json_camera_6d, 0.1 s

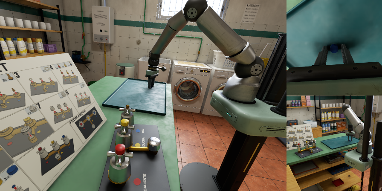R 57 -70 997, -9 92 39, -53 29 -80, 35. Base. Camera 1210, 8 -92 -39
{"arm": {"position": [0.057, -0.070, 0.997], "rotation": [0.847, 0.274, -0.456, -0.525, 0.290, -0.800], "gripper": 0.035}, "base": [0.000, 0.000, 0.000]}

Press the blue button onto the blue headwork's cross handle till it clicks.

{"arm": {"position": [0.057, -0.070, 0.997], "rotation": [0.846, 0.275, -0.457, -0.526, 0.289, -0.800], "gripper": 0.000}, "base": [0.000, 0.000, 0.000]}
